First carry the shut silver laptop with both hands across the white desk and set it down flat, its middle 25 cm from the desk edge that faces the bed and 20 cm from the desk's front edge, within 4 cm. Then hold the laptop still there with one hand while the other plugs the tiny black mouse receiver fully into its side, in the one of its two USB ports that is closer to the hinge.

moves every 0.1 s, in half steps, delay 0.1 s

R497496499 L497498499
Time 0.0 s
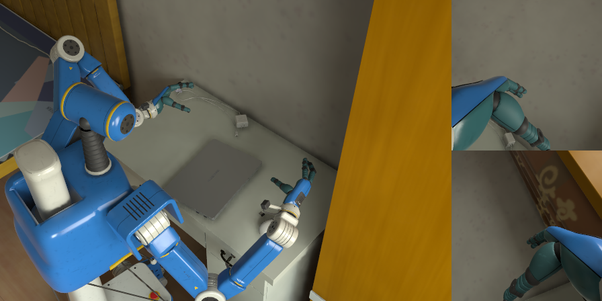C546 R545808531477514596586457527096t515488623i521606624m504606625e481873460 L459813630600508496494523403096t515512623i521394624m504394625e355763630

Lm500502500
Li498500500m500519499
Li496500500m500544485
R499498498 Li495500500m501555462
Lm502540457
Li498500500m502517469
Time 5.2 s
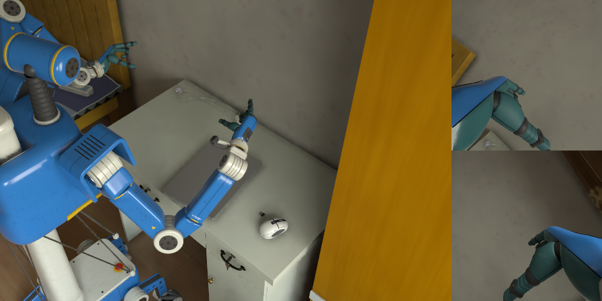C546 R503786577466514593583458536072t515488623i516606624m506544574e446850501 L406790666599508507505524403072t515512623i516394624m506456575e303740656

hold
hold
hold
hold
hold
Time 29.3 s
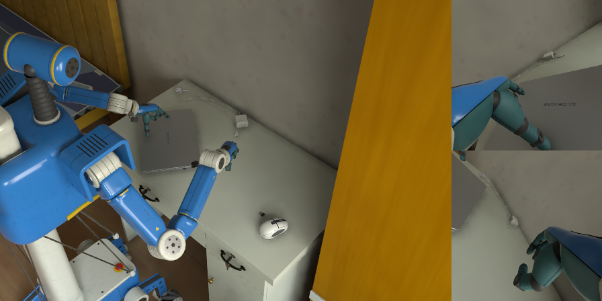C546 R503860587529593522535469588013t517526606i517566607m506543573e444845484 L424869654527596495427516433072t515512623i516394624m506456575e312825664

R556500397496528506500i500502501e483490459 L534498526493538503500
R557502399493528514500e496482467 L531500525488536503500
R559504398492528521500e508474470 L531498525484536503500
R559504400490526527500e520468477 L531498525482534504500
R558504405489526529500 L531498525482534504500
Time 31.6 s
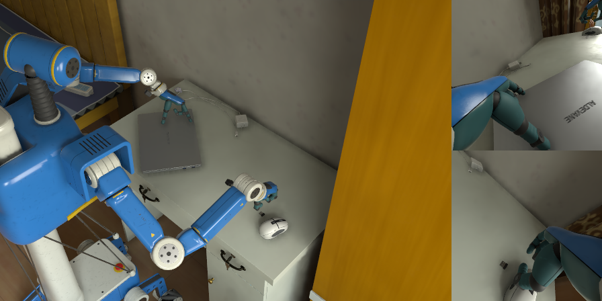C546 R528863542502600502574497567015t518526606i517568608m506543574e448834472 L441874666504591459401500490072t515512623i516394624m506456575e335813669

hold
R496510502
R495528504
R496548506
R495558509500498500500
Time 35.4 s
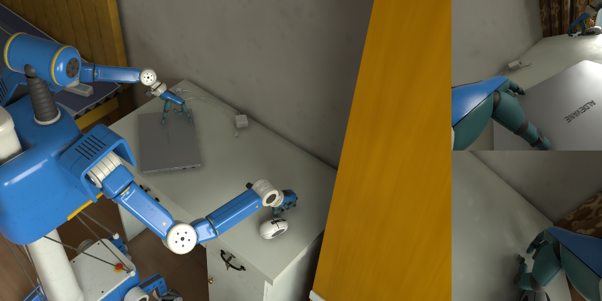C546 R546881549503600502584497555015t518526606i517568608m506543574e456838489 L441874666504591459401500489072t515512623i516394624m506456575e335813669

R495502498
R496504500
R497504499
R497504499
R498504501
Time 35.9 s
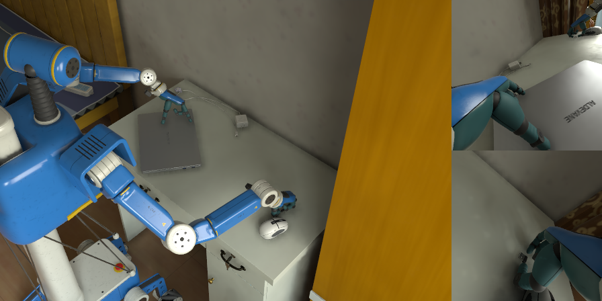C546 R546883549502600501584498554015t518526606i518568608m506543574e455839490 L441874666504591459401500489072t515512623i516394624m506456575e335813669

R498504501
R497496499
hold
Ri499500500
hold
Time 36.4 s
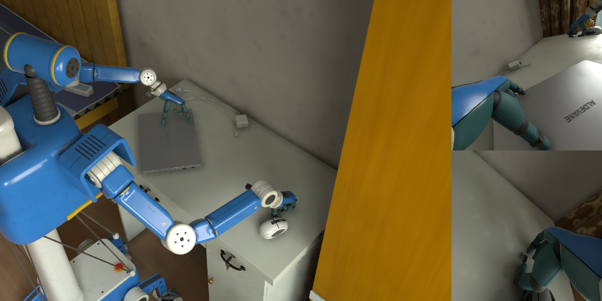C546 R546883549502600501584498554015t518526606i517567608m506543574e455839490 L441874666504591458401500489072t515512623i516394624m506456575e335813669

hold
R498496501
Rt500504500i500495500
Rt500505500
Ri501495500
Ri501495500
Rt500502500i501495500
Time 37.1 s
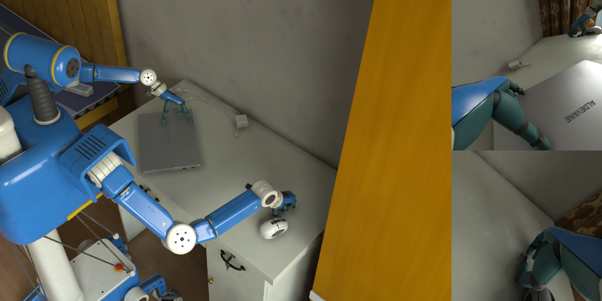C546 R546883549502600501584498554008t518530606i518563608m506543574e455838490 L441874666504591459401500489072t515512623i516394624m506456575e335813669

Rt500502500i500495500
Rt500503500i500495500
Rt500499500i500499500
R497498499t500501499i500498498m500500498
R497500499t501503498i501497497m500500497
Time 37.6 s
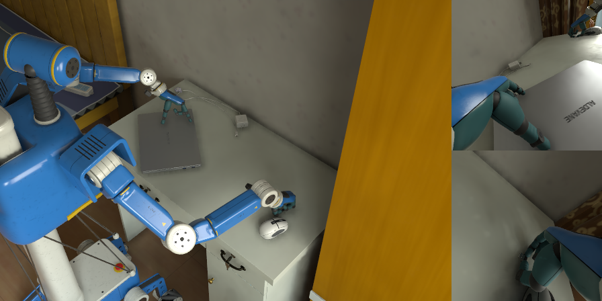C546 R546883549502600501584498554004t517531606i518558608m506543574e455838490 L441874666504591459401500489072t515512623i516394624m506456575e335813669

Rm500500497
R498500501t501504499i501496499m500500497
Rt500503499m500500497
Rm500500497
Rm500500497
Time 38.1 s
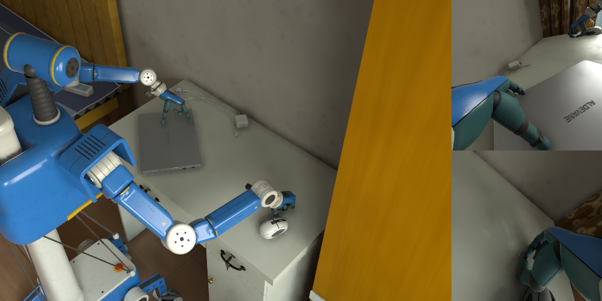C546 R546883549502600501584498554003t518533606i519558608m506544569e455839490 L441874666504591459401500489072t515512623i516394624m506456575e335813669

hold
Rm500500497
hold
Rm500500497
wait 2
R497494499m500501499
R497488499
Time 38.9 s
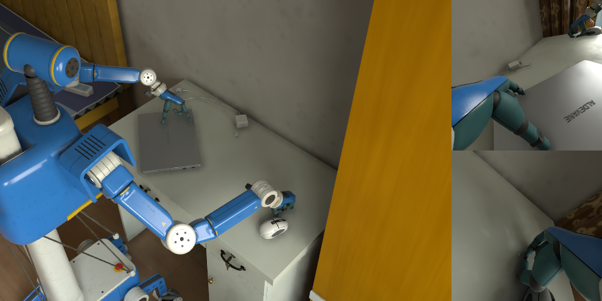C546 R546883549502600501584498554003t518533606i519558608m506544564e455839490 L441874666504591459401500489072t515512623i516394624m506456575e335813669

R497478499
R498470501
R498464501
R498460501
R497460499
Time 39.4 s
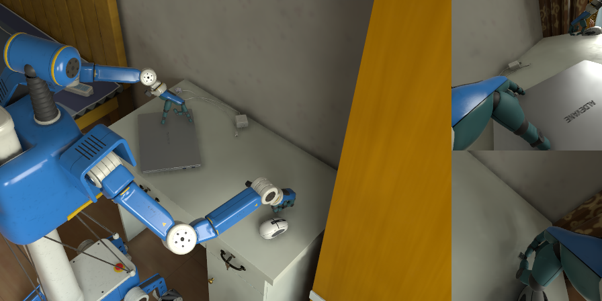C546 R546878549502600501584498554003t518533606i519558608m506545563e457837488 L441874666504591459401500489072t515512623i516394624m506456575e335813669

R497464499
R497476499
hold
hold
R500496500
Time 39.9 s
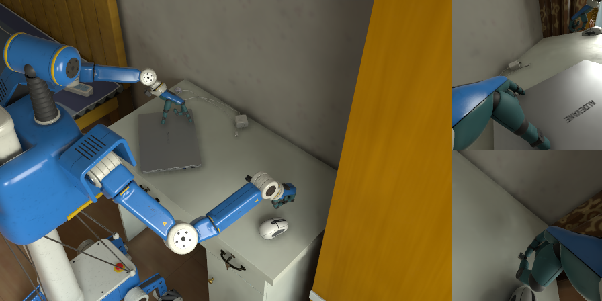C546 R546873549502600501584498554003t518533606i519558608m506545563e457836488 L441874666504591459401500489072t515512623i516394624m506456575e335813669

hold
hold
R476490511498500501500
R456482525495502504500
R431476541490506507500
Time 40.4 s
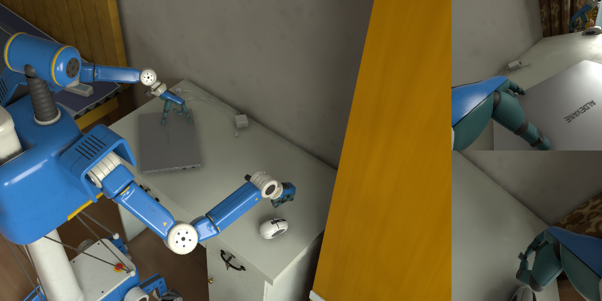C546 R542871551501600500584499554003t518533606i519558608m506545563e457836487 L441874666504591459401500489072t515512623i516394624m506456575e335813669

R415470550486508509500
R403472553485510507500
R400478551489510505500
R396486546490512502500
R395492540492512502500
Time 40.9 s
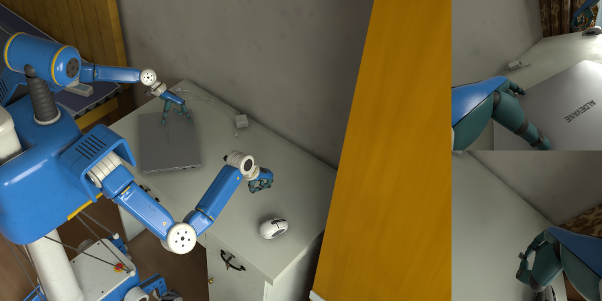C546 R520866562496599490588508546003t518533606i519558608m506545563e455839490 L441874666504591458401500490072t515512623i516394624m506456575e335813669

R393494536493514499500
R390496533497516497500
R388498530500518496500
R388502525505518496500
R390506520506518495500
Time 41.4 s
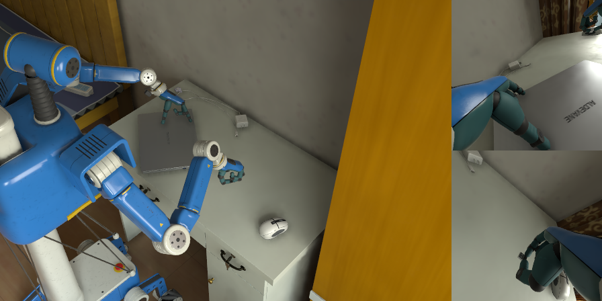C546 R494866570498599489594506533003t518533606i519558608m506545563e447847493 L441874666504591458401500490072t515512623i516394624m506456575e335813669

R390516514510520493500
R390524511513520494500
R396532508515518495500
R415538513512514497500
R439540515507510497500
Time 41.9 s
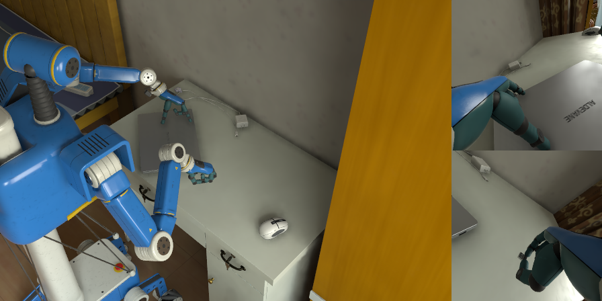C546 R468873574502600499598498518003t518533606i519558608m506545563e431856492 L441874666504591458401500489072t515512623i516394624m506456575e335813669

R464532517
R481524511
R492512506
Rt499502498i501495497
R498498501e506498499
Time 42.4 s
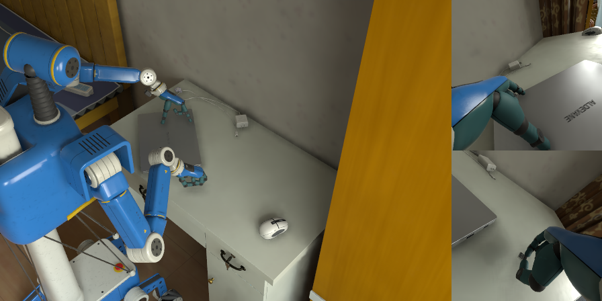C546 R463879576503600500599497516003t518533606i519558608m506545563e427858493 L441874666504591458401500489072t515512623i516394624m506456575e335813669

R500498500
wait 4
R499498498
hold
R499500498
hold
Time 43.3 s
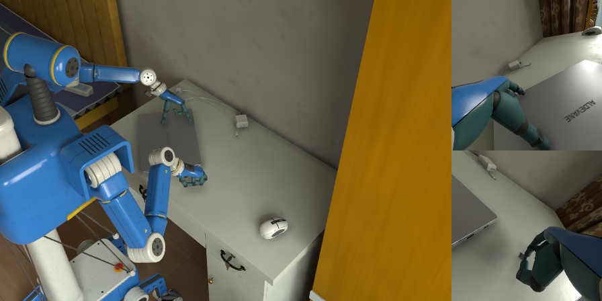C546 R464879577502600500599498516003t518533606i519558608m506545563e428858493 L441874666504591458401500489072t515512623i516394624m506456575e335813669

R499498498
hold
hold
L499500498
L499506498
L499508498
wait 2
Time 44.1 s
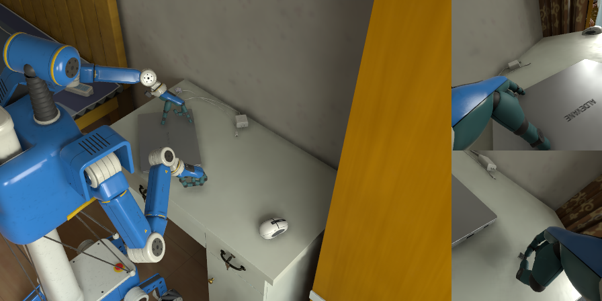C546 R464879576502600500599497516003t518533606i519558608m506545563e428858493 L441875666504591458401500490073t516513623i516394624m506456575e336814669

R499500516500502500500 Li499500500
R496502535500504500500 L497506499
R496504557500506500500 L497510499t499499500
R494506569500506500500 L497512499
R494506569502506499500 L497516499
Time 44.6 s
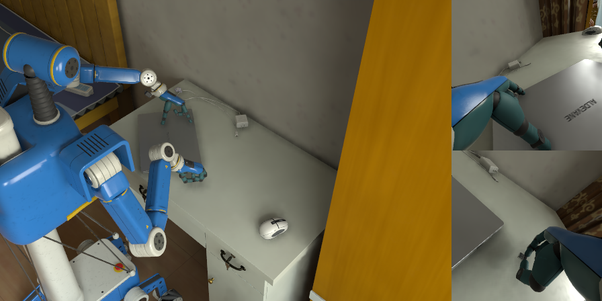C546 R463880586502600500599498513003t518533606i519558608m506545563e429860503 L441875666504591459401500490074t516514622i516395624m506456575e336814669

R494504558 L497520497
R498504543500504500500 L497524497t498497501
R498502529 L497526497t497496501
R500502515 L494528496t496495501
R502500508 L494528496i498499499
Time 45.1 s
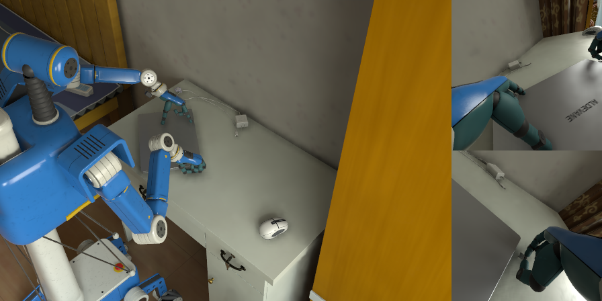C546 R462881596503600500599497510003t518533606i519558608m506545563e429861514 L441876666505591459401501490075t517515622i516395624m506456575e337815669

Lt495494502
Lt495493502
L494528496i497498499
Lt494491502i497497499
hold
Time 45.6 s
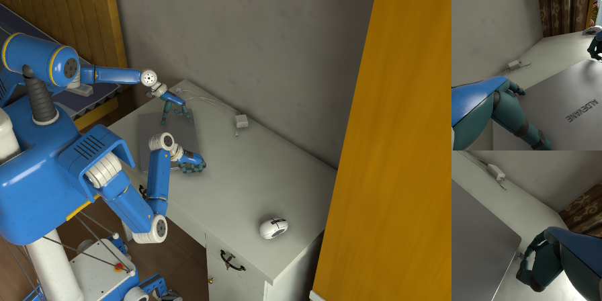C546 R462881596503600501599497510003t518533606i519558608m506545563e429861514 L441876666505591459401501490075t517515622i516395624m506456575e337815669

R505502502 Lt494491502i497498499
Lt494490502
hold
Lt493490502
Lt493489502
Li497500500
R502502504 Lt493491501
R503504505
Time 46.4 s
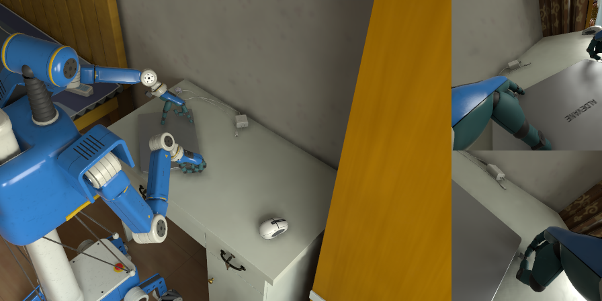C546 R462881596503600501599497510003t518533606i519558608m506545563e429861514 L441875666504591458401500490075t516514622i515393623m506456575e337814669

R501506506 Lt492492501
R502508504 Li498502500
R502508504
R503508503 Li498503501
R503508503 Lt491492500
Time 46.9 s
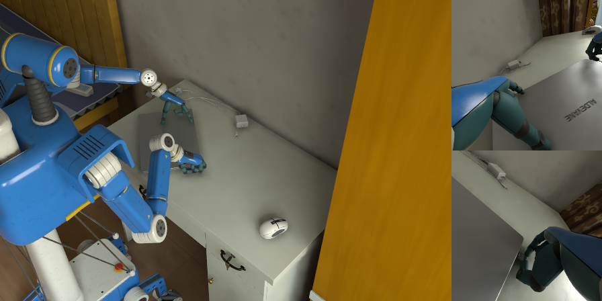C546 R462883597503600501599497510003t518533606i519558608m506545563e429861514 L441875666504591459401500490075t516514622i515392623m506456575e337814669

R503510501e505498497 Li498504501
R503502501 Lt490492500
Li498505501
Lt491492501
Lt495492501i498505501
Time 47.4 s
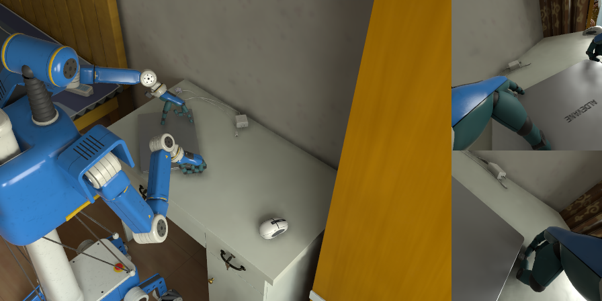C546 R462883597503600501599497510003t518533606i519558608m506545563e429861514 L441876665506591459401501489075t516515621i515393623m506456575e336815669

Lt494492501
Lt498493501i498505501
Lt496492502i498507502
R501500502 Lt496492502i498509503
Lt496492502i498511503
Li499512503
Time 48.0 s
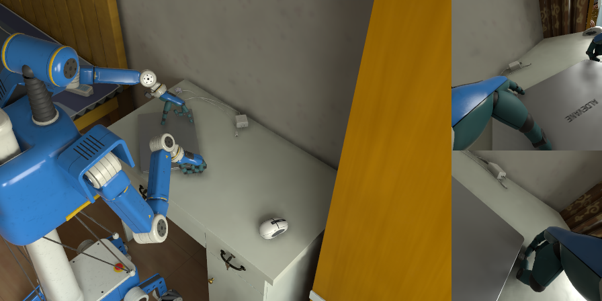C546 R462883597503600501599497510003t518533606i519558608m506545563e429861514 L441876666506591459401502489075t517515621i515394623m506456575e336815668

Li499513503
Li498513503
Li498514503
Li498515503
hold
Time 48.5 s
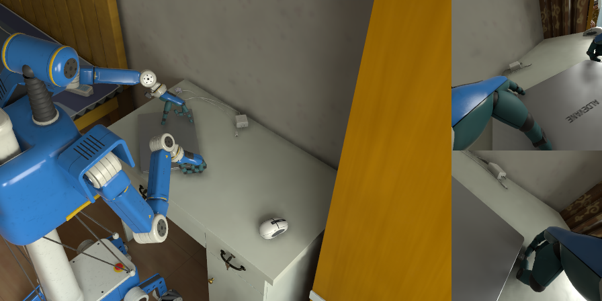C546 R462883597503600501599497510003t518533606i519558608m506545563e429861514 L442876666507591459401503489075t517515620i516395624m506456575e336815668

Li498515503
hold
Rt500502500
hold
hold
hold
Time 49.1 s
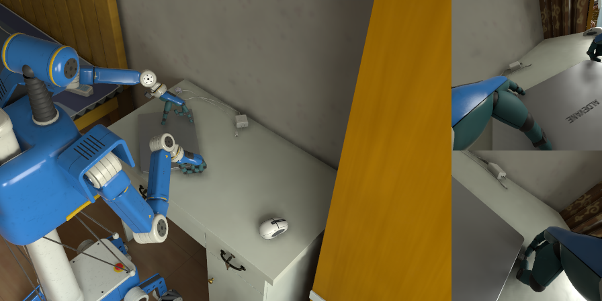C546 R462883597503600501599497510003t518533607i519558608m506545563e429861514 L442876666507591459401503489075t517515620i516396624m506456575e336815668

hold
hold
hold
hold
hold
hold
Li498515503
Li497515503
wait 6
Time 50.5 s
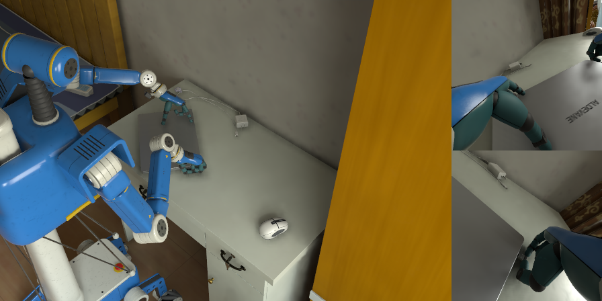C546 R462883597503600501599497510003t518533607i519558608m506545563e429861514 L442876666507591459401503489075t517515620i515396624m506456575e336815668

Li498515503
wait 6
R501498502497500503500
R502494504496498506500 Lt496491503
R503494505t501503498i500495497
R503498507499500503500
R502500508
R500500509
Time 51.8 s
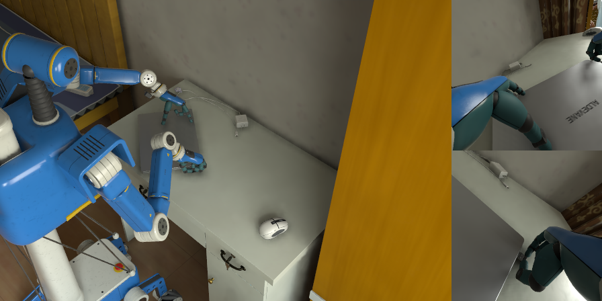C546 R462882597500600499599501511003t518533607i518557607m506545563e430860516 L442876666507591459401503489075t517515621i515396624m506456575e336815668

R499500507
R501500506 Li499515503
R501500506
hold
R501500502
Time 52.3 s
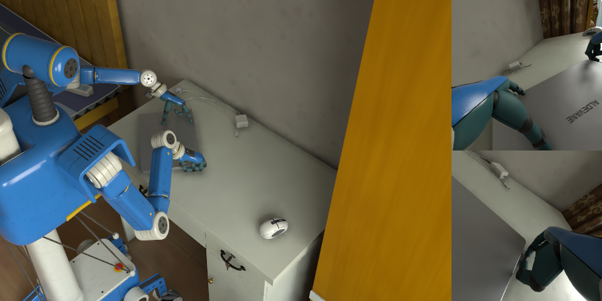C546 R462882598500600499599501511003t518533607i518558607m506545563e430860517 L442876666507591459401502489075t517516621i515396624m506456575e336815668

hold
hold
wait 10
Ri501496498
hold
Li498514503
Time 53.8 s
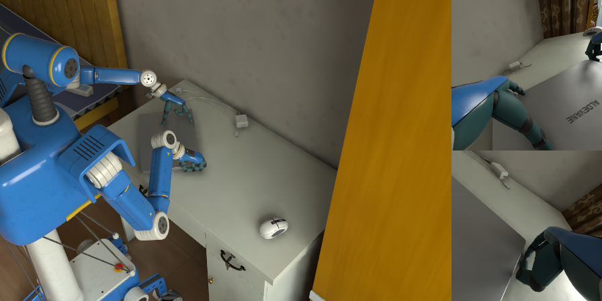C546 R462882598500600499599501511003t518533607i519558607m506545563e430860517 L442876666507591459401502489075t517516621i516396624m506456575e336815668

hold
hold
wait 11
Rt499504497i500497499
hold
hold
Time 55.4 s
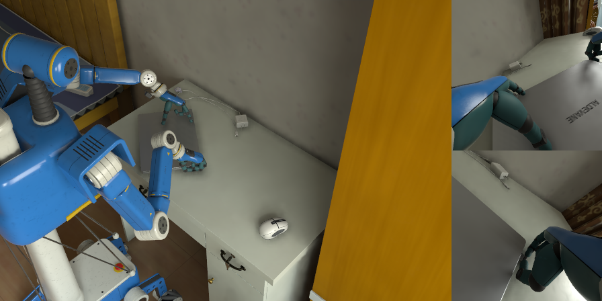C546 R462882598500600499599501511003t518533606i518558608m506545563e430860517 L442876666507591459401502489075t517515621i515396624m506456575e336815668

hold
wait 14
Li497515503
hold
Ri501495498
hold
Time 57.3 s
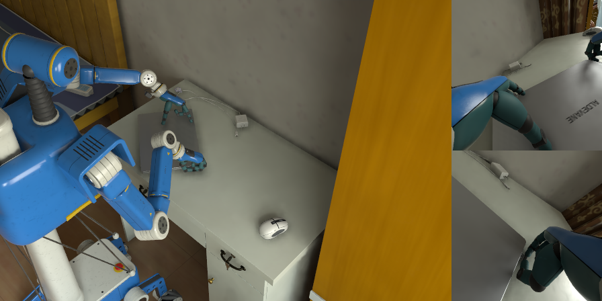C546 R462882598500600499599501511003t517534606i518559608m506545563e430860517 L442876666507591459401502489075t517515621i515396624m506456575e336815668

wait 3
Li498515503
hold
hold
Lt496491502
hold
hold
Li499514503
hold
hold
R502500499
R502500495
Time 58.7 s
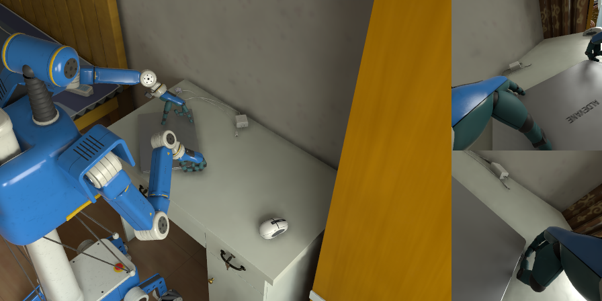C546 R462882598500600499599501511003t517534606i518558609m506545563e430860517 L442876666507591459401503489075t517515621i515396624m506456575e336815668

R503502492
R502502490
hold
hold
hold
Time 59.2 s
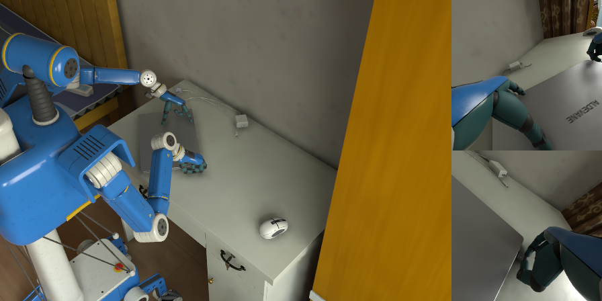C546 R462882596500600499599501511003t517534606i518558609m506545563e430860515 L442876666507591459401503489074t517515621i515396624m506456575e336815668

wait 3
R501500502501498502500
R501504502t501502499i501495497
R502506499
R502508499500500500500
R501500502
hold
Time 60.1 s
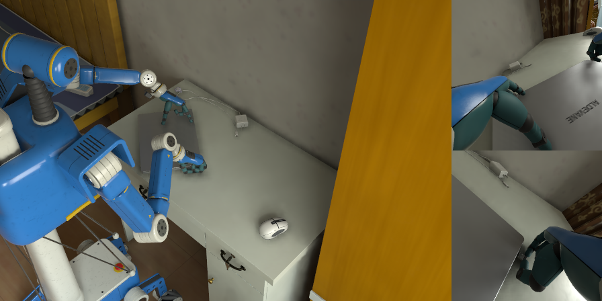C546 R462883596499600500599501512003t518533606i518558608m506545563e430860514 L442876666507591459401503489074t517515621i515396624m506456575e336815668

hold
hold
hold
hold
hold
Li498515503
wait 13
Rt499502498i500497498
Rt500501500i500499500
Rt500499500i500501500
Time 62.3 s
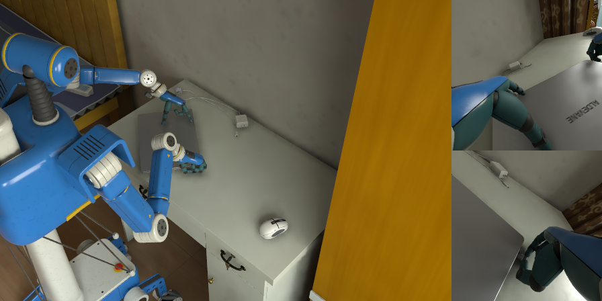C546 R462883597499600500599501511003t518533606i518558608m506545563e430860515 L442876666507591459401503489074t517515621i515396624m506456575e336815668

Rt500496501i500503500
Rt500494501i499507500m500500501
Rt499493500i499508500m500499505
Rt499497499m500498507
Rm500499507
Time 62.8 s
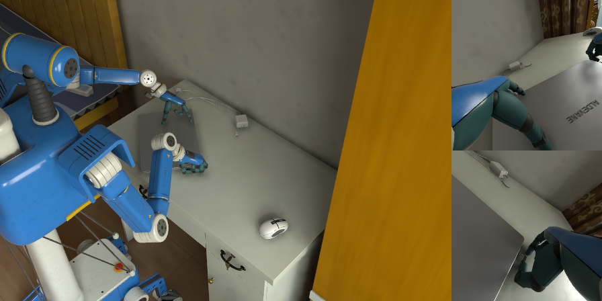C546 R462883597499600500599501511013t517526607i517566608m506544566e430860515 L442876666507591459401503489074t517515621i515396624m506456575e336815668

Rm500500506 Lt496491503
hold
hold
R501498502501500497500
R499498503500500496500m500500501
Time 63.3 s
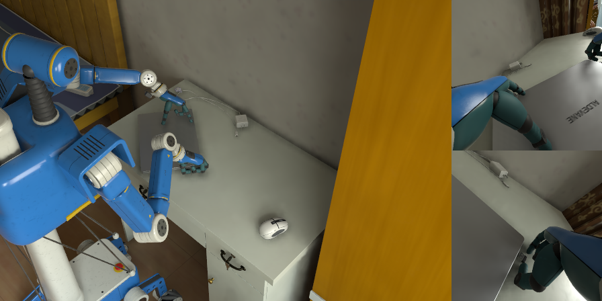C546 R462883597499600500599501511014t517527606i517567608m506543573e430860515 L442876666506591459401502489074t517515621i515396624m506456575e336815668

R499498503499500494500 Lt496490502
R502498504500500496500
Lt497491502
Lt496490502
R501500502
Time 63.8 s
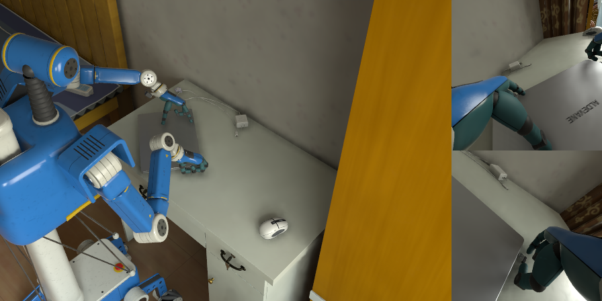C546 R462882597503600500599497512014t517527606i517567608m506543574e430860514 L442876666507591459401502489075t517515621i515396624m506456575e336815668

Lt495491502
hold
hold
Li498514503
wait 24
R501502502
R499504503
R499508503
R499508503
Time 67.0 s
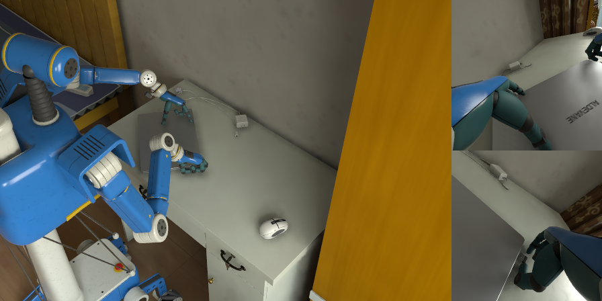C546 R462883597503600500599497512014t517527606i517567608m506543574e429861514 L442876666507591459401503489074t517515621i515396624m506456575e336815668

R501508502
R501508502
R501500502 Lt498492502
Lt496492502
hold
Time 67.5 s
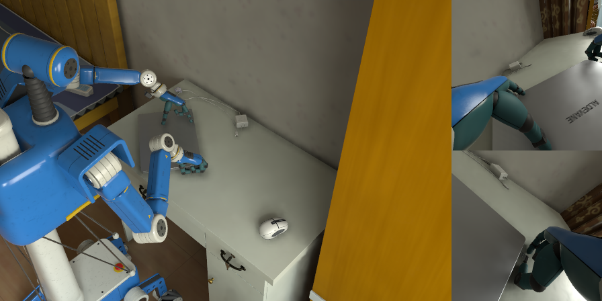C546 R462883597503600500599497512013t517527606i517567608m506543574e429861514 L442876666507591459401503489074t517515621i515396624m506456575e336815668

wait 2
Ri500499500
hold
Rt501505500i501495500
hold
Ri501495500
Ri500495500
Rt500501500i500495500
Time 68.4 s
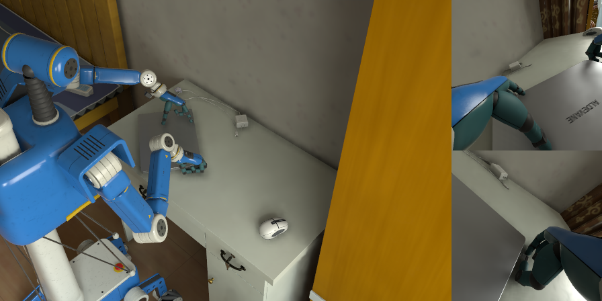C546 R462883597503600500599497512005t518532606i518561608m506543574e429861514 L442876666507591459401503489074t517515621i515396624m506456575e336815668

Rt500502500i500495500
Rt500499500i500499500
Rt500501499i500498499m500500499
R503502501t501503498i501497498m500500497
hold
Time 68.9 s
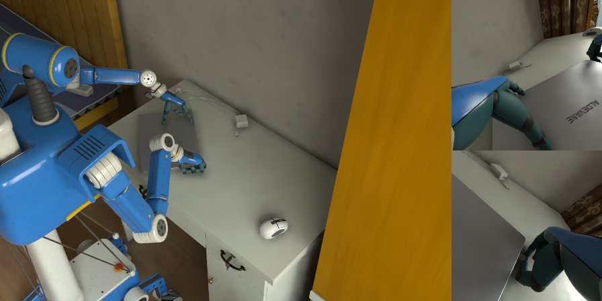C546 R462883597503600500599497512003t518532606i518558608m506543573e429861514 L442876666507591459401503489074t517515621i515396624m506456575e336815668

R503504501t500504499i501496498m500500497
R501504502m500500497
Ri500495498m500500497 Lt496491502
Rm500500497
R501502502
